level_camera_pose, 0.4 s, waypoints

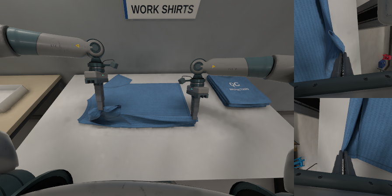R 253 467 272, 2 81 -59, -2 59 81, 5. L -222 389 279, 1 80 -60, 2 -60 -80, 3. Base. Head 3 49. Camera 537, 0 75 66, 100 0 0
R563617318502581441498559581005 L444597320501580440502440420003 B500500500 E500500

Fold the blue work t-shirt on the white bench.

R563617311501584446497554584007 L445598302501580440502440420000 E499500
